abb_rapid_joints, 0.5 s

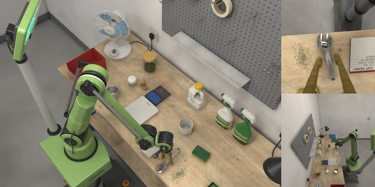R joints 52 21 150 4 87 -60, 377 -399 33, 7 1 -100, -14 99 0, 44. Torso joints 299. Camera -218 -997 1760, 36 49 -79, 76 -64 -5
MoveAbsJ [52.4,20.9,150.3,4.4,87.3,-60.3], vmax, fine, tool0;
g_MoveTo 43.8;
Set_torso [299.3];

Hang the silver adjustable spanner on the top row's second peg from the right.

MoveAbsJ [52.1,22.3,152.1,4.2,87.3,-60.4], vmax, fine, tool0;
g_MoveTo 37.8;
